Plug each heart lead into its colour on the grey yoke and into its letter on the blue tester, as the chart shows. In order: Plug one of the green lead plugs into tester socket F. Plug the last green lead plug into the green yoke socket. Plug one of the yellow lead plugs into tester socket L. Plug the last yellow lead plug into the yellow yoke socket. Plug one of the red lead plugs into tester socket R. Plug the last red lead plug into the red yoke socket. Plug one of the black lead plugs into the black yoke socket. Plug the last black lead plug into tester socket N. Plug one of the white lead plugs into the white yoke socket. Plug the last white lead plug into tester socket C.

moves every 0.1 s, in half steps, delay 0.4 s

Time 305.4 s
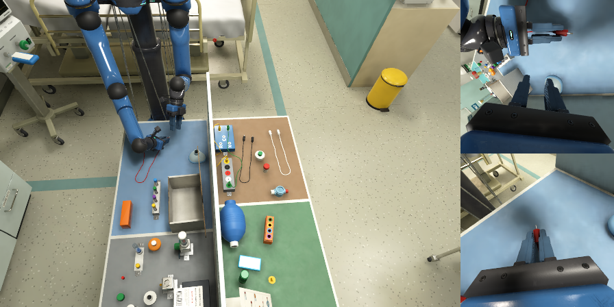C556 R427828487542564564586494449013e366772519 L443797480492582443559550564032e445797577

R450422466460516490500 L451514490515508522500
R449422458457514500500 L429520485521512530500
R444428451454512508500 L413524481527514535500
R434444449450512516500 L404526480532514537500
R424460449448512521500 L401530484537514539500
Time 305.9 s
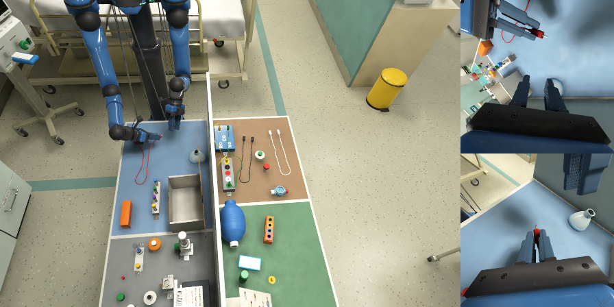C556 R417812479570563534567460437013e352787534 L440798480488583445558551564032e445797576

R415478450448510527500 L402534487543516537500
R410494452451510533500 L406538490545516532500
R406506453452510536500 L407544494546516529500
R408514459456508537500 L416548499547516526500
R415518465463508536500 L432546503549516519500
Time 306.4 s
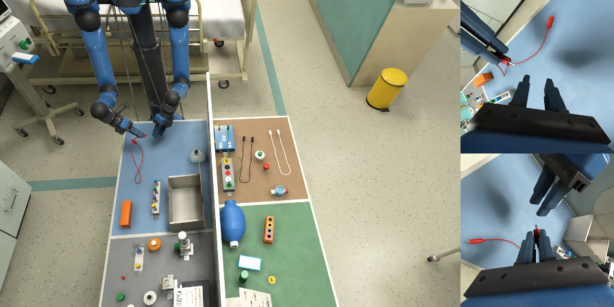C556 R400795466564576494565441453013e346790538 L416805475455585472549549572032e444794562

R424522470468508534500 L447542508546516514500
R437524476475506529500 L466538518544518508500
R450522483482504524500 L484530524540518503500
R473512491489502515500 L498516522530516499500
L506508519518512497500
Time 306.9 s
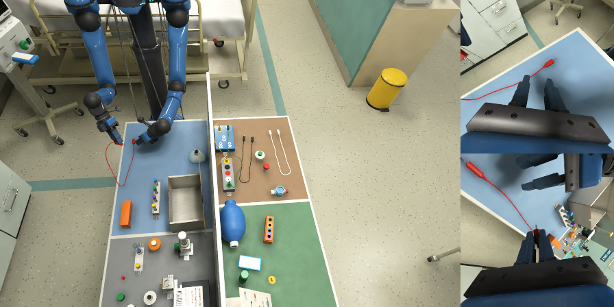C556 R375796455536582455581449472013e343793546 L392818474434573518551527582032e439784542

R500500500 L505504513510506498500
L502502506504502499500
hold
L500500500
hold
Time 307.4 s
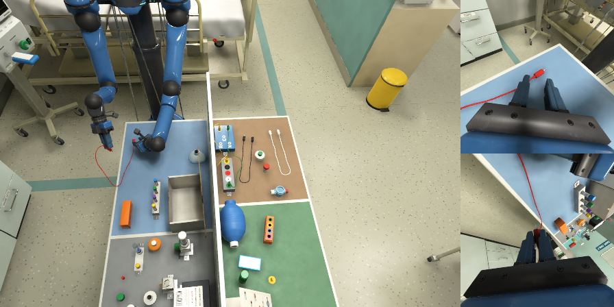C556 R364800450520579442589460476013e341795552 L388824479437559550563502578032e436771527

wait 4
L500500500
hold
hold
L496502501499506498500
L491506506496514495500
L486508508493518492500
L484510509490522491500
L482512509487526490500
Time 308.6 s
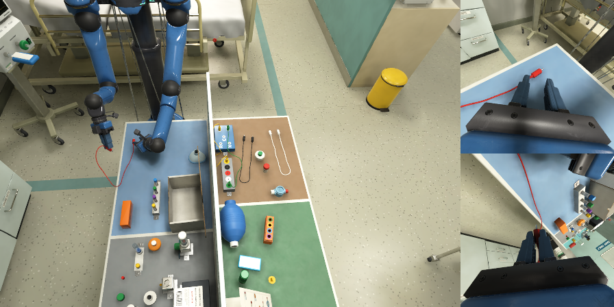C556 R364800450520579442589460476013e341795552 L388825479438559551564500577032e435770526

L483514511487526488500
L483516511487526490500
L481518512490522491500
L483520516493514494500
L488520518
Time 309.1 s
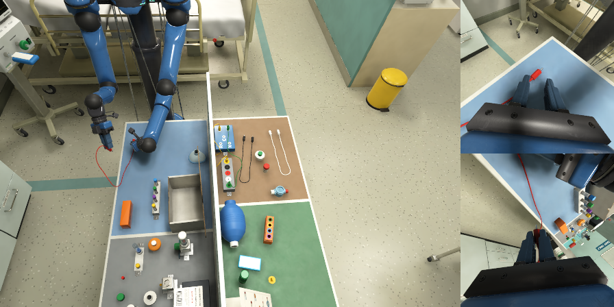C556 R364800450520579442589460476013e341795552 L384827481452567557577501564032e429766523

L493518516
L497514508
L498508505
hold
hold
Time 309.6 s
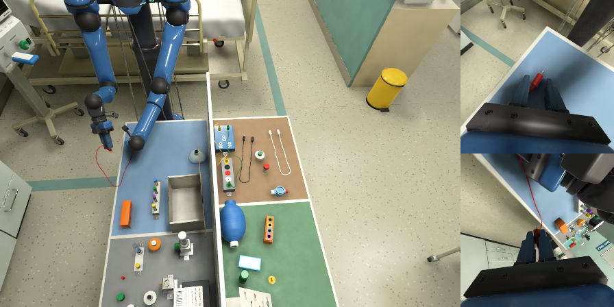C556 R364800450520579442589460476013e341795552 L380833485466574558586500550032e423765524

L498504501500500500468
hold
hold
hold
hold
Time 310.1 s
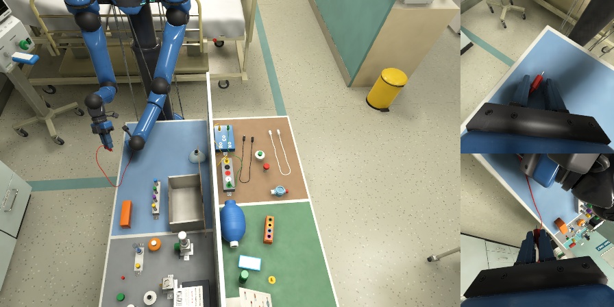C556 R364800450520579442589460476013e341795552 L379834486466574558586500551031e423765524

hold
hold
hold
hold
hold
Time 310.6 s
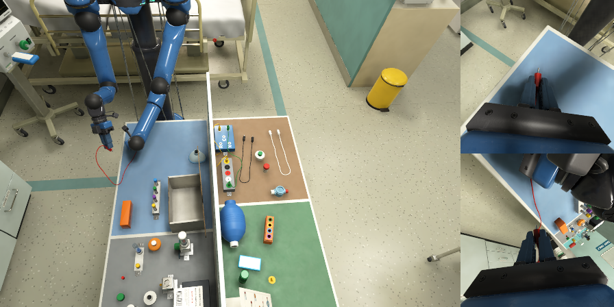C556 R364800450520579442589460476013e341795552 L379834486466574558586500550013e422765524

R495496498
R490494496499498498500 L501500502
R486492493501496497500 L501482502
R484490493502494499500 L498464501499498503500
R487488499500492500500 L491460499490494513500
R491486504499490498500 L487464499479490523500
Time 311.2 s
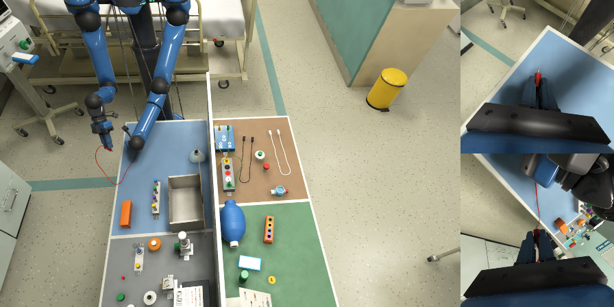C556 R363800450520579442589460476013e341795552 L379834486466574558586500551013e422765524

R490482506497488499500 L487466505473490530500
R488480509496488500500 L491466514468490534500
R487478510494490500500 L493462520464492534500
R480476508491492504500 L494448528455500529500
R473474509490494506500 L494434533449508523500
